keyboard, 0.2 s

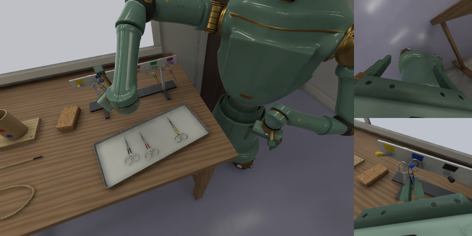R -270 399 455, -57 47 67, 61 -30 73, 9. L 386 683 393, 0 100 0, -86 0 51, 110. Camera 1299, -1 78 63, 100 2 0

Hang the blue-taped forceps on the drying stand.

R> d1 f1 z21
